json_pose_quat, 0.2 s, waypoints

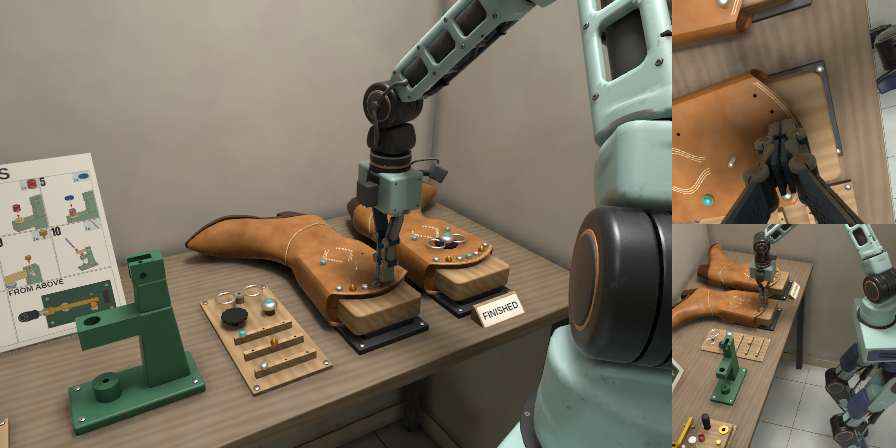R 457 -239 902, 1 0 -100, -96 29 -1, 0. Base. Camera -23 380 1345, 63 -65 -42, -72 -69 0
{"arm": {"position": [0.457, -0.239, 0.902], "rotation": [0.002, -0.594, 0.804, -0.004], "gripper": 0.000}, "base": [0.000, 0.000, 0.000]}

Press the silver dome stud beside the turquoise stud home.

{"arm": {"position": [0.457, -0.240, 0.883], "rotation": [0.004, -0.592, 0.806, -0.008]}}
